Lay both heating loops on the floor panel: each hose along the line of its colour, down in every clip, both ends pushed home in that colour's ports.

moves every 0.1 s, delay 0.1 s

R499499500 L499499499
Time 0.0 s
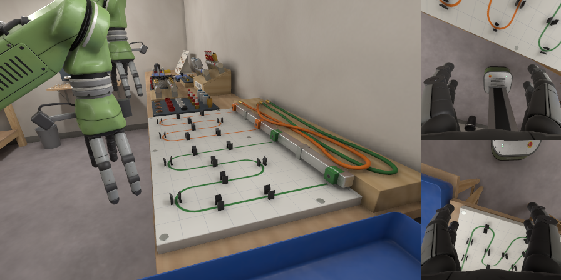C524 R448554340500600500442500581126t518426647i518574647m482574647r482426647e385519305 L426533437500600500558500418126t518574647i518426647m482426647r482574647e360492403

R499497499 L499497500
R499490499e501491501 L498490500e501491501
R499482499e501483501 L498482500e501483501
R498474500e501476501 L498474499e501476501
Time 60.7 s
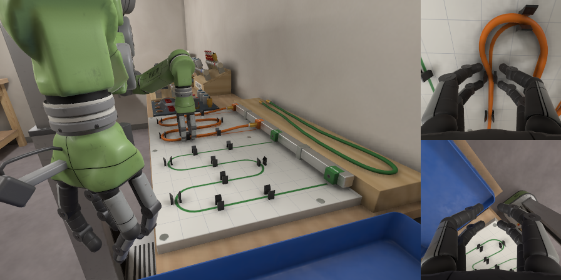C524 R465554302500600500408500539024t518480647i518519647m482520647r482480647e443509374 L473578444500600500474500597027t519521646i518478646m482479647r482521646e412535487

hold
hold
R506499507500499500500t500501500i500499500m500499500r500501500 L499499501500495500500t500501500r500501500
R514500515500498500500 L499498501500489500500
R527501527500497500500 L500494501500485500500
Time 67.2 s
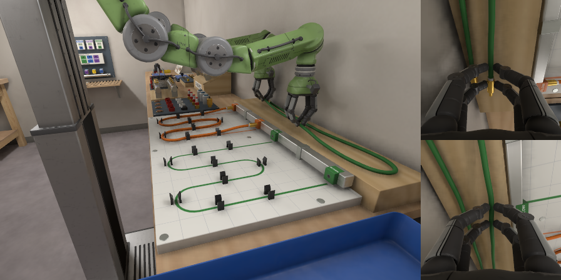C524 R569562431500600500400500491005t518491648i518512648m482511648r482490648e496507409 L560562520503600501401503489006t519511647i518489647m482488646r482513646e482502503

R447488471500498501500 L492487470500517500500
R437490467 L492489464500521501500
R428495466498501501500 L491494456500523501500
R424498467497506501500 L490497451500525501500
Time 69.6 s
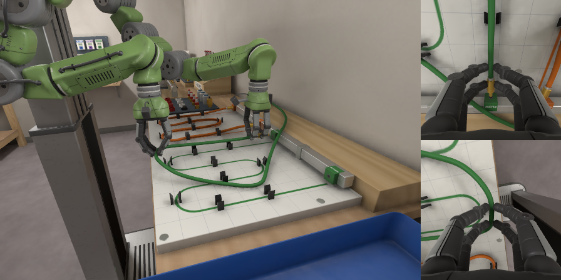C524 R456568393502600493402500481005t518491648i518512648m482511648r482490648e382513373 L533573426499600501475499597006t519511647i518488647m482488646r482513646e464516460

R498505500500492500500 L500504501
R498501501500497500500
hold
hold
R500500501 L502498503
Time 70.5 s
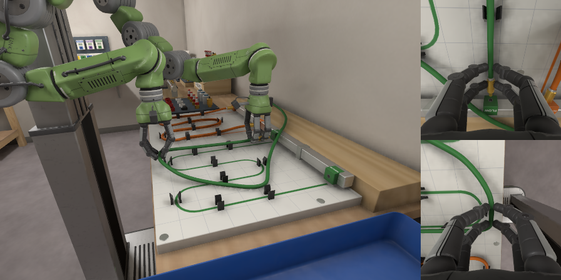C524 R458570394502600493403500474004t518492648i518512648m482510648r482490648e385515374 L535575426500600500476500597005t519510647i518489647m482489646r482512645e466515460

R507501504i500442439 L509498505m500553447r500447448
R507502504500500501500 L510498505i500557441
R507502503 L513497506500500499500
R505504503 L517497507
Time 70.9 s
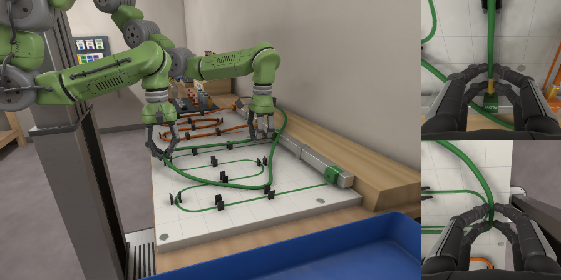C524 R461571395501600493403500474004t518492647i518512647m482510647r482490647e388518377 L536575427499600500476500597005t519510646i518489647m482489645r482512645e469513460

R504508502 L521497508
R504512502 L523497509
R504514502 L523498509i500556442m500552449r500447450
R503513502t500548460 L519498508i500556441r500448449
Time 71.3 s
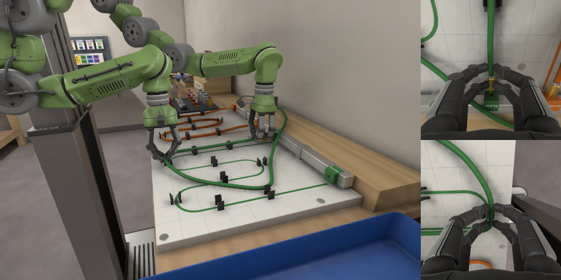C524 R461574395502600493403500474004t518491647i518511647m482510647r482490647e389519377 L537574427498600500476500597005t519510646i518489647m482491644r482511645e471511460

R502512501500500501500t500547461i500443441m500444440r500556440 L516499507i500556442m500551450r500448450
Rt500537474i500452461m500453460r500548460 L512500506t500465476i500548461m500542467r500457467
Rt500512492i500481488m500481488r500519488 L510500506t500489493i500520489m500516492r500483492
Rt500491499i500507499m500508499r500492499 L510500506t500508499i500494499m500492501r500507501
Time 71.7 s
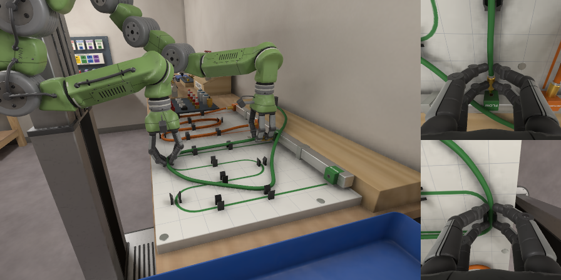C524 R462577395502600493403500474004t518491647i518511647m482510647r482490647e389520377 L537574427498600500476500597005t519510646i518489647m482490645r482511645e470512460

Rt500488500i500511500m500512499r500488499 L510499506t499511500i500489500m500488502r500511502
Rt500487501i500513501m500513500r500487500 Lt499513501i500485501m500485502r500514502
Rt500493501i500508501m500509501r500491501 Lt500506501i500491501m500491502r500508502
Rt500499500i500502500m500503500 Li500498501m500497501
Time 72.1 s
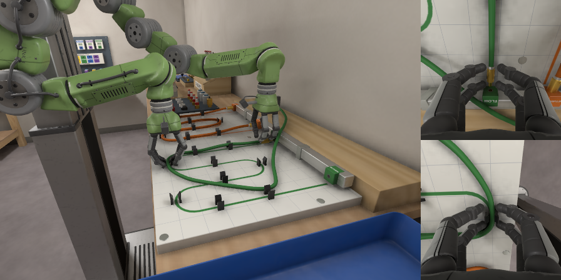C524 R463578395501600493403499474024t518479646i518519646m482519646r482481646e388520377 L541575428500600500476500597023t518520646i518481646m482481646r482519646e470512460

Rm500500501 Li500501500
R497499500t500502500i500499500 L497498500m500501500r500499500
R497499501m500499500 L497498500
R497499501r500502500 L497498501
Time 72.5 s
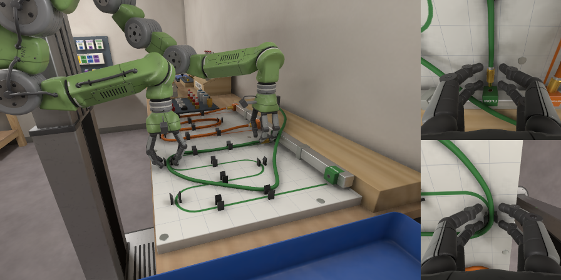C524 R462578395501600493403500474027t518478647i518521646m482522647r482477647e388519376 L540574428500600500476500597027t519522646i518479646m482478647r482522647e470512460

L498499501
hold
hold
L494499500
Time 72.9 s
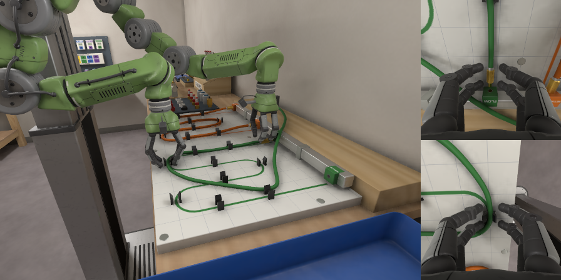C524 R462577395501600493403500474026t518479647i518521646m482521646r482479647e388519375 L540574428500600500476500597026t519522646i518479646m482479647r482521647e469512460

L490500499500501500500
L489505499500502500500
L491508499t500498500i500502500m500503500r500497500
L495510499t500496500i500504500m500505500r500495500
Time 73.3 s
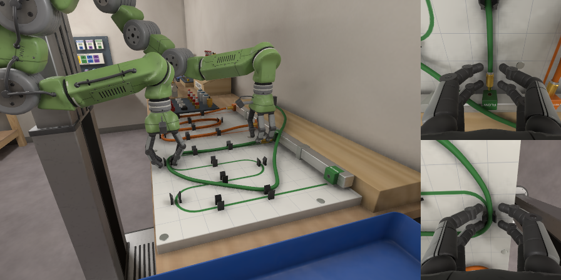C524 R462577395501600493403500474026t518479647i518521646m482521646r482479647e388519376 L536575428500600500478500597026t519521646i518479646m482479647r482521647e466515461

L498508500t500496500i500504500m500505500r500495500
Lt500496500i500504500m500505500r500494500
Lt500496500i500504500m500505500r500494500
Lt500496500i500504500m500505500r500494500
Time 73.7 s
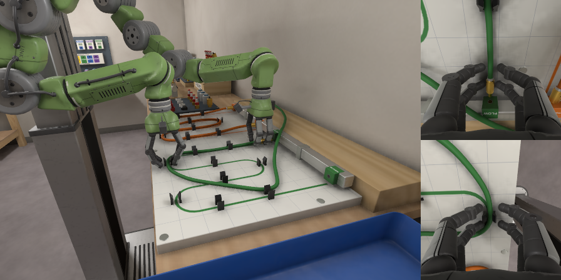C524 R462577395501600493403500474026t518479647i518521646m482521646r482479647e388519376 L536578427500600500478500597017t519517646i518484646m482484647r482515647e466515461

Lt500496500i500504500m500501499r500497499
Lt500496500i500504500m500500499r500499499
Lt500496500i500504500
Lt500496500i500505500
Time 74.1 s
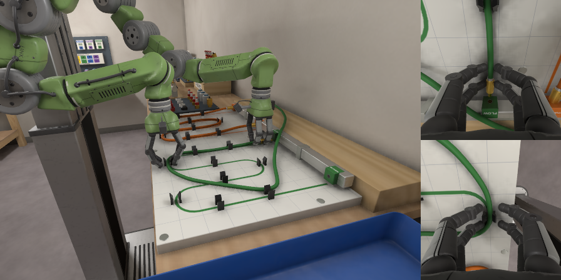C524 R462577395501600493403500474026t518479647i518521646m482521646r482479647e388519376 L536578427500600500478500597009t519512646i518487647m482484647r482514647e466516461

Lt500495500
Lt500497500i500501500
Lt500492497i500511496m500510497r500490497
Lt500486493i500521490m500519492r500480492
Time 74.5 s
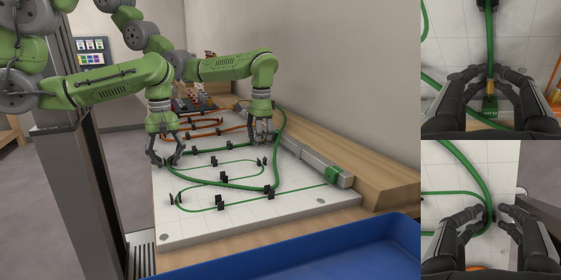C524 R462577395501600493403500474026t518479647i518521646m482521646r482479647e388519376 L536578427500600500478500597008t519511648i518487648m482484647r482514647e466515461

L498501500t500481490i500528485m500526488r500474487
L495499499
L492497498i500527486
L492494498
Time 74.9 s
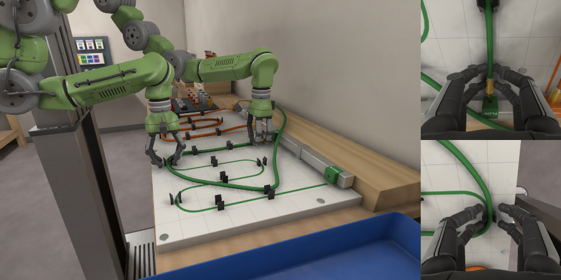C524 R462577395501600493403500474026t518479647i518521646m482521646r482479647e388519376 L535578427500600500478500597006t519510647i518488647m482486646r482512646e466516461

L495491499500499500500
L498491499500497500500
L500492499500496500500
L500495500500497500500
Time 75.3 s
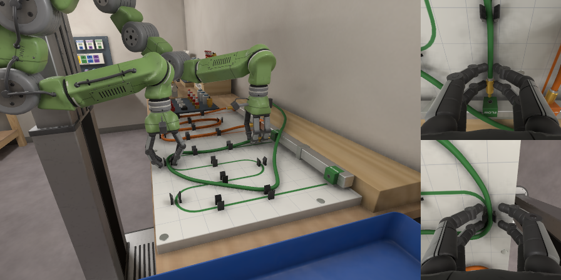C524 R462577395501600493403500474026t518479647i518521646m482521646r482479647e388519376 L533575426500600500475500597006t519510647i518488647m482486646r482512646e465516461

hold
hold
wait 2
L500499501
L501500502
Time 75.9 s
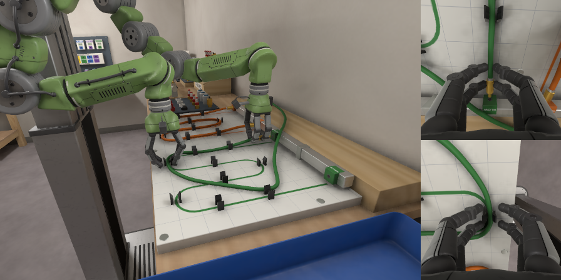C524 R462577395501600493403500474026t518479647i518521646m482521646r482479647e388519376 L534574426500600500473500596006t519510647i518488647m482486646r482512646e465516460

L502500502
hold
hold
hold
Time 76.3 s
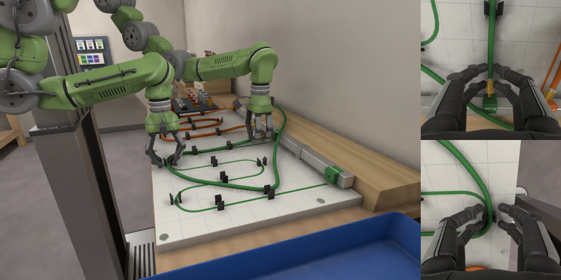C524 R462577395501600493403500474026t518479647i518521646m482521646r482479647e388519376 L535574426500600500473500596006t519510647i518488647m482486646r482512646e466516460

L500499502t500471482i500541472m500539475r500462474
L502499503t500459467i500554449m500552453r500448452
L504499504t500457463i500556442m500554447r500446446
L506499504m500554447
L509499503
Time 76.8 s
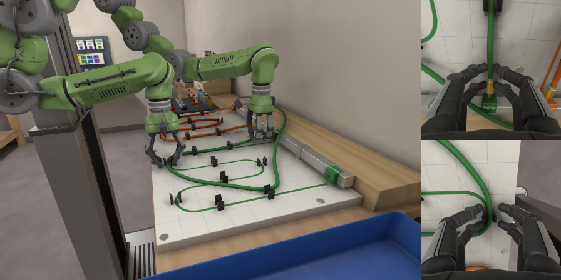C524 R462577395501600493403500474026t518479647i518521646m482521646r482479647e388519376 L536574427500600500473500596005t519509646i518488647m482487645r482511645e467514461

L510499504
L512497505
L513498506
Rr500504499 L515497506
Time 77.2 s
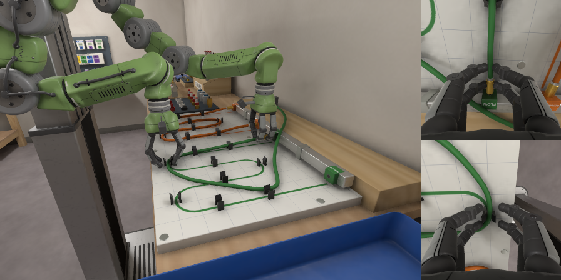C524 R461577395502600493403500474026t518479647i518521646m482521646r482476647e388519376 L538575428499600500473499596005t519509646i518488646m482487645r482511645e470512460

Rr500506499 L516497507m500554448
Rr500508498 L512498505
L506498504t500458465i500556444m500554449r500447448
Rr500509498 L503499503500501498500t500467477i500547462m500545466r500456465
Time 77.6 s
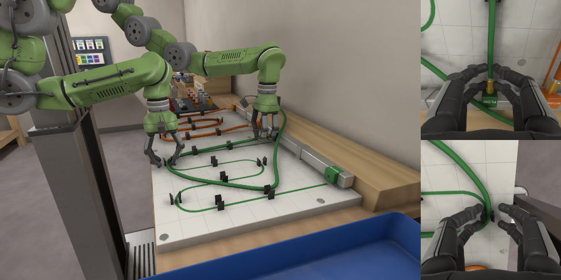C524 R461577395502600494403500475026t518479647i518521646m482521646r482475647e388519376 L540574428498600500473499596005t519509646i518488646m482487645r482511645e471510460

Rr500509498 L500499502t500490493i500520489m500519490r500483490
L500499502500500499500t500509500i500494499m500495500r500507500
Rr500507498 Lt500512501i500490500m500492501r500511501
Rr500507498 Lt499512502i500488501m500491502r500511502
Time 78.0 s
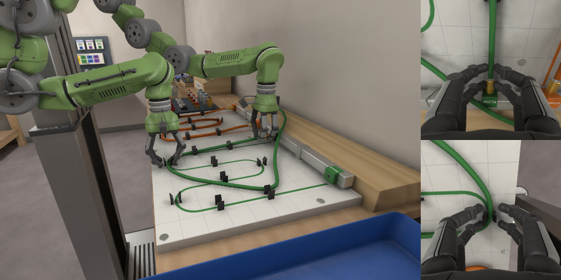C524 R462577395501600493403500474026t518479647i518521646m482521646r482479647e388519376 L540575428500600500474500596010t519514645i518487645m482485645r482514645e470512461

Lt500506501i500492501
Lt500501500i500498501m500498501r500502501
Rr500505499 L498499500t500498500m500501500r500499500
Rr500504499 L498499499i500501500
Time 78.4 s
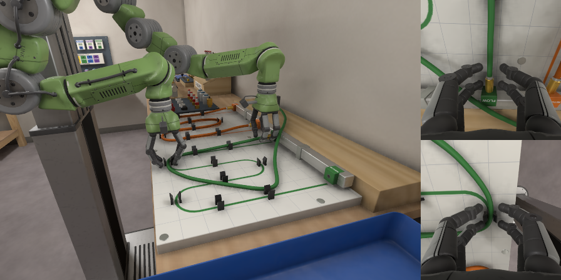C524 R462577395501600493403500474026t518479647i518521646m482521646r482480646e388519376 L540574429500600500474500596029t519522647i518478646m482478647r482522647e470512461

L497499499t500499500
hold
Rr500504499
Rr500503499
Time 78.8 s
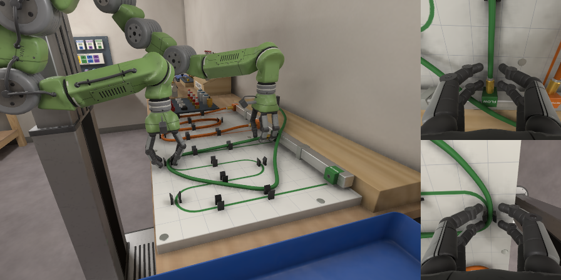C524 R462577395501600493403500474026t518479647i518521646m482521646r482480647e388519376 L540574428500600500474500596026t519521647i518479646m482479647r482521647e470512460

hold
R499500500500501500500 L499499500500502500500
R500499500499504499500 L498498499500504500500
R501495500497507499500r500503499 L497495499501506500500
R502489499495509498500r500502499 L496491499504508501500
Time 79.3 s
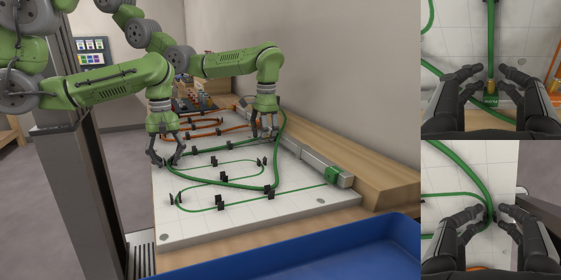C524 R462577395502600492402500478026t518479647i518521646m482521646r482481646e388519375 L540574428500600500477500597026t519521647i518479646m482479647r482521647e470512460

R507483500494509497500r500499500 L494487500505509502500t500499500i500501500m500501500r500499500
R515477503493507497500r500497501 L491484503505511502500
R527477506494507497500t500503499i500497499m500497499r500502500 L485484510504513502500
R541481510495508497500t500512496i500483494m500483494r500516495 L480484517504516502500
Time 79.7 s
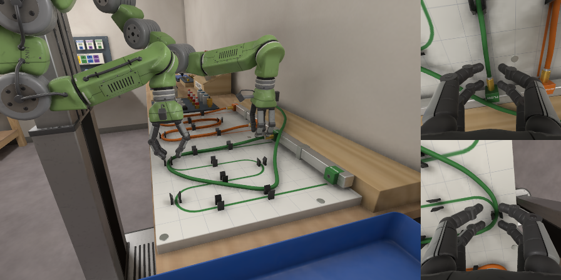C524 R467570395504599483401502489026t518479647i518521646m482521646r482481646e395521371 L537569428498600507492493599024t519520647i518480646m482480647r482521647e469511459

R551487512496509496500t500503499i500496499m500496499r500504499 L473486523503519503500
R556492512496509495500t500511496i500483494m500484494r500516494 L468488528502523504500
R558495511497509494500t500494502i500508503m500508503r500491503 L464489530501526504500
R559496511498509494500 L462489531500527504500
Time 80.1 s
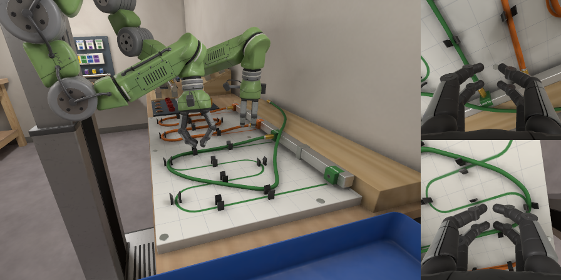C524 R489565398506597477400507502003t518489643i518508643m482509642r482493643e415526382 L526563439498599511521490597024t519520647i518480646m482480647r482520647e461517463

R553497509503509499500t500492503 L466491527500523504500
R542498506510509508500 L474493521500518503500
R534498504516508515500 L480495517500514502500
R532498503518507517500 L482495516499513502500
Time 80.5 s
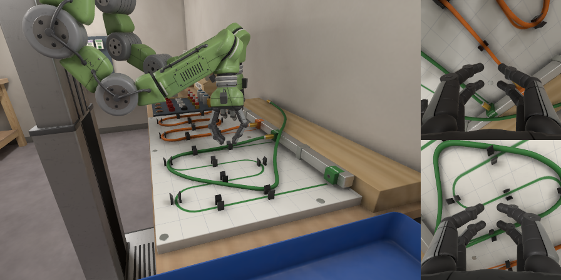C524 R511564402495599488402497517022t518481646i518519646m482519646r482482646e442524393 L513559450498599511552492585024t519520647i518480646m482480647r482520647e447519472

R535497504517508510500 L478494518499515502500
R544496506513509495500e532495500 L471493523498520502500
R550497509510510485500e523510499 L467492526497522502500
R552497510510511483500 L467491527496522501500
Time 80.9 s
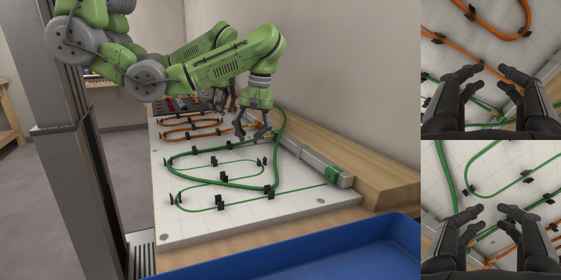C524 R530563404495599509404492528022t518481647i518519646m482519646r482481646e458520393 L503557459498600508573496568024t519520647i518480646m482480647r482520647e435518479

R544498509510510487500 L472493523495519500500
R533498506509507492500 L480494517495514499500
R519500503507504496500 L488497511496508500500
R508501501504502498500 L494499505498504500500
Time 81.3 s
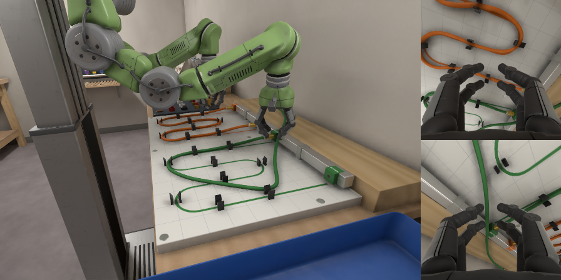C524 R544562406508598521407499537022t518481647i518519646m482519646r482481646e466524392 L495554466500600501586499552024t519520647i518480646m482480647r482520647e424518484

hold
hold
Le497481500
hold
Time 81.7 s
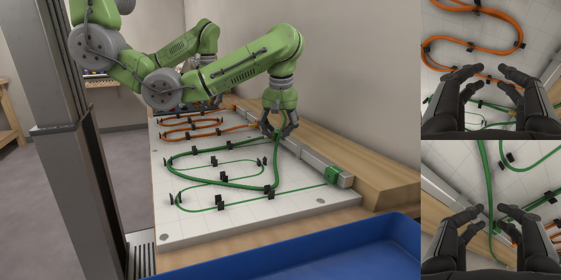C524 R545562406509597522407500538022t518481647i518519646m482519646r482481646e466524392 L494554466500600500586500551024t519520647i518480646m482480647r482520647e424518484

hold
R501500501 L500500501
L501500501
L500500501
R499499501
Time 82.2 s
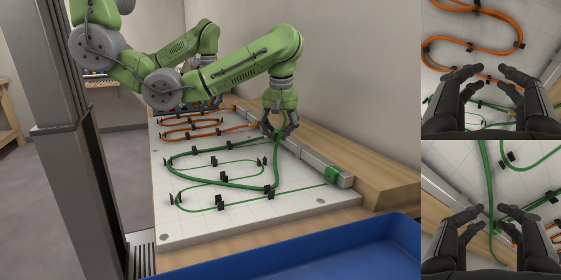C524 R546563407509597522407500538022t518481647i518519646m482519646r482481646e466524392 L495554467500600500586500551024t519520647i518480646m482480647r482520647e424518484

hold
hold
R499505501
R500512502
R500519502501500500500
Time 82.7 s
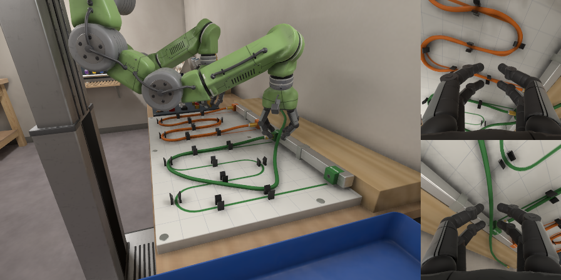C524 R546563407509597522407500538022t518481647i518519646m482519646r482481646e466525392 L495554467500600500586500551024t519520647i518480646m482480647r482520647e424518484

R499521502t500503500i500498500m500498500r500502500
R499517501t500505500i500496500m500496500r500505500
R499510501500500499500t500505500
Rt500505500i500496500m500496500r500505500
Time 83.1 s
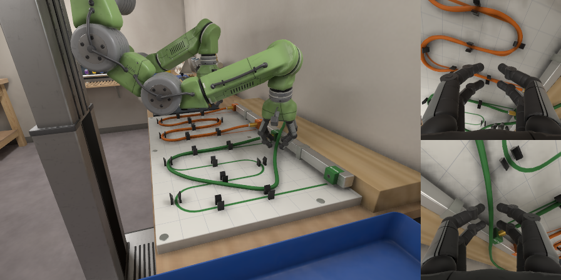C524 R546572407509597523407499538016t518484647i518517646m482517646r482484647e465528392 L495554467500600500586500551024t519520647i518480646m482480647r482520647e424518484

R498501500t500505500i500496500m500496500r500505500
Rt500505500i500496500m500496500r500505500
Rt500505500i500496500m500496500r500505500
Rt500505500i500495500m500496500r500505500
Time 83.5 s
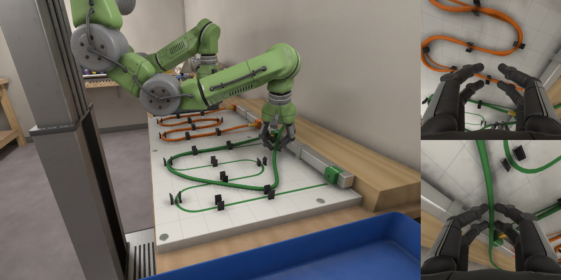C524 R546573407509597523407500538008t518489647i518513646m482513646r482489647e465528392 L495554467500600500586500551024t519520647i518480646m482480647r482520647e424518484

Rt500506500m500495500r500506500
Rt500507499i500493499m500494499r500507499
Rt500503499i500497499m500493499r500508499
R500490501495500502500m500494498r500507498
R501474502487500505500t500511495i500487495m500487495r500514494
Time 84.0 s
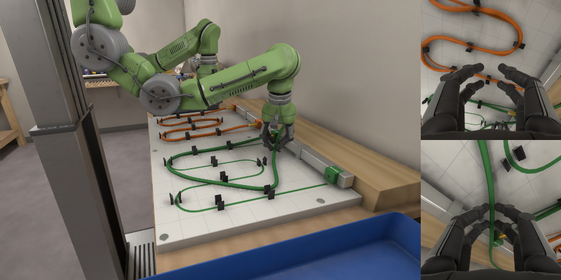C524 R546572407508598520407500538007t518491648i518514648m482513649r482491649e465527393 L495554467500600500586500551024t519520647i518480646m482480647r482520647e424518484

R504465503483502506500t500518492i500478490m500477489r500522488
R507466505486503506500t500523488i500471485m500471484r500529483
R517474507491508504500
R532483509496514502500
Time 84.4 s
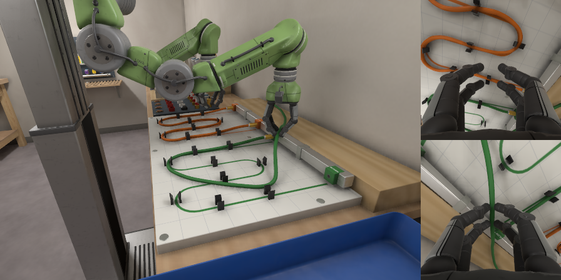C524 R550559408501600501410500543005t518492648i518514648m482513648r482492648e476517397 L495554467500600500586500551024t519520647i518480646m482480647r482520647e424518484

R543491511499519501500
R548496513500521500500
R547501512500520499500
R543504512500519498500
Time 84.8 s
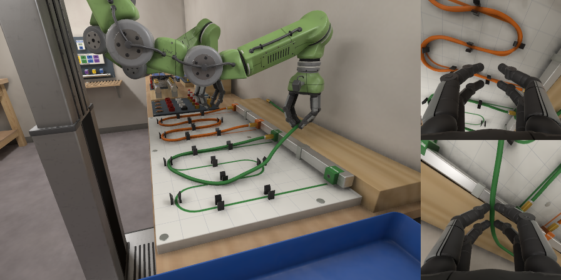C524 R566557412499600500423499564005t518492648i518514648m482513648r482492648e490512400 L495554467500600500586500551024t519520647i518480646m482480647r482520647e424518484

R533509510500515498500
R523512509501510497500t500521489
R518513510501505497500
R516516511501502497500
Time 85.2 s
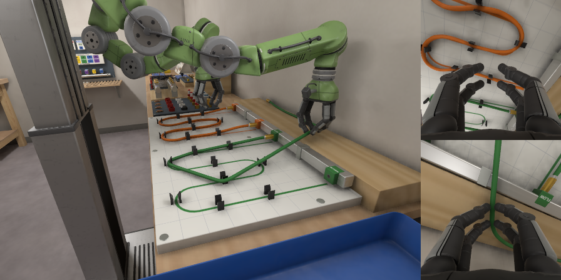C524 R575565412497600499438499578005t518493648i518514648m482513648r482492648e502507402 L493554465501600501586499551024t519520647i518480646m482480647r482520647e424518484

R514512511t500518490i500474487m500475487r500524486
Rt500504495i500488493m500489493r500509493
Rt500488498i500505498m500506498r500490498
R513497509t500483499i500511499m500512499r500484499
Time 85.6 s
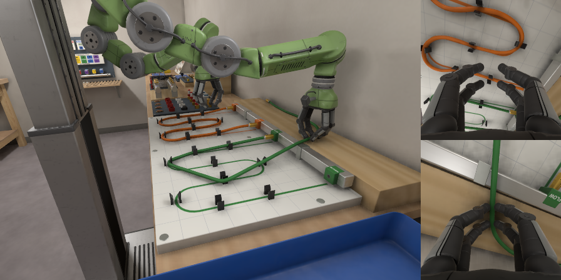C524 R576569414498600499438499578007t519490646i518513646m482513646r482490646e503507403 L493554466501600501586499551024t519520647i518480646m482480647r482520647e424518484

Rt499483500i500513500m500514500r500483500
Rt500491501i500509501m500514501r500489501
Rt500498500m500513502
Rm500513503r500499500
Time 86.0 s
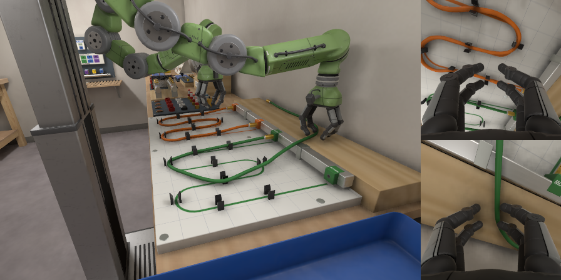C524 R581568416499600500437500578035t518474647i518525646m482521644r482475647e504506403 L495555467500600500586500551024t519520647i518480646m482480647r482520647e424518484

Rm500509502
Rm500507502
hold
Rm500504502
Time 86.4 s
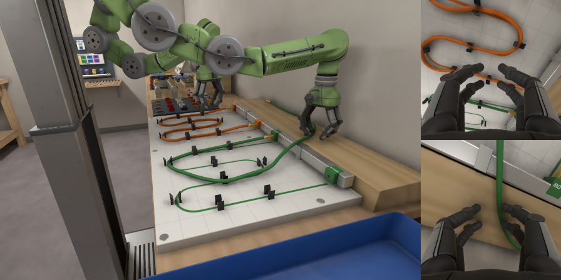C524 R580568415500600500438500578035t518475646i518526647m482528646r482475646e504506403 L495554467500600500586500551024t519520647i518480646m482480647r482520647e424518484

hold
Rm500503502
R497502501500499500500m500503502
R496502502500497500500
